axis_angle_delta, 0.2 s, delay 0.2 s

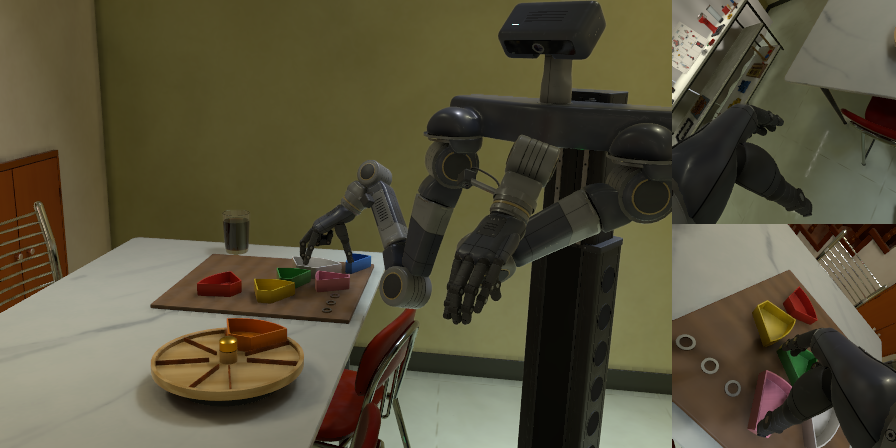R 170 -510 100, -1 -2 -100, 76 -65 0, 96, tips 15 -9 124, 24 102 125, 6 103 125, -10 40 66, -21 39 60. L 493 144 243, 0 0 -100, -100 -1 0, 96, tips 15 12 123, 21 -106 124, 4 -106 125, -12 -107 122, -28 -104 102. Base. Camera 1372 729 627, -68 -69 -25, -71 70 1

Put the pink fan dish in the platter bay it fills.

right position: -2.9 -1.4 -2.6; rotation: 0.10 -0.11 -0.99 4.8; gripper: 9.6; thumb: 0.0 0.1 0.0; middle: 0.0 0.0 0.0; ring: 0.0 0.0 0.0; little: 0.0 0.0 -0.1
base: 0.0 0.0 0.0
